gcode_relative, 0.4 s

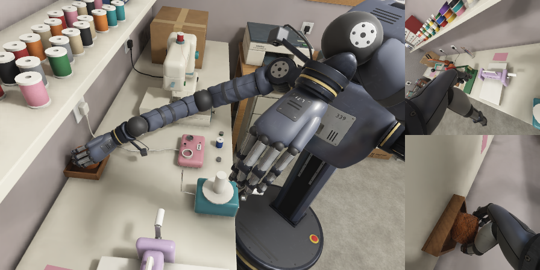R 728 -526 824, 44 -74 -50, 86 51 0, 63, tips 15 3 124, 21 82 126, 4 81 125, -13 76 122, -27 77 109. L 568 30 1198, 0 0 -100, -100 0 0, 96, tips 15 12 123, 21 -106 124, 4 -106 125, -13 -107 122, -28 -104 102. Camera 848 154 1506, -53 -51 -68, -75 66 9

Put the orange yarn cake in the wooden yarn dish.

T1 G91 G1 X-0.4 Y0.0 Z-11.2 A0.0 B0.0 C0.0 S60.9
T1 M100 (thumb) 0.1 -3.6 -0.3
T1 M100 (index) 0.1 1.3 0.1
